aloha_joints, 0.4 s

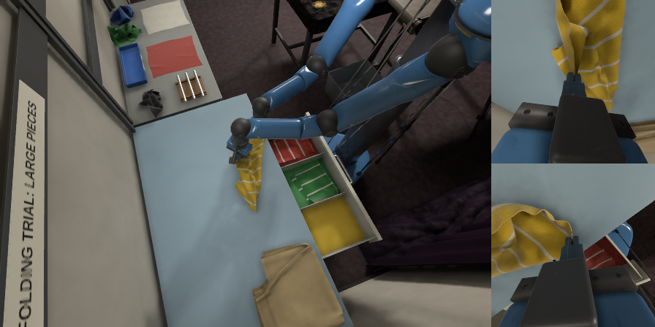R joints -26 25 69 -1 -92 52, 541 11 821, 3 1 -100, -44 -90 -2, 3. L joints -7 37 63 -1 -94 -123, 666 146 899, 11 0 -99, -76 65 -8, 2. Torso joints 709. Base. Camera 691 596 1826, -5 -41 -91, -98 20 -4
[-0.124, 0.641, 1.101, -0.015, -1.636, -2.154, 0.02, -0.461, 0.436, 1.205, -0.009, -1.610, 0.914, 0.03, 0.709, 0.000, 0.000, 0.000]

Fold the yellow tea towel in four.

[-0.128, 0.604, 1.216, -0.012, -1.665, -2.091, 0.03, -0.442, 0.385, 1.363, -0.012, -1.652, 0.688, 0.00, 0.709, 0.000, 0.000, 0.000]
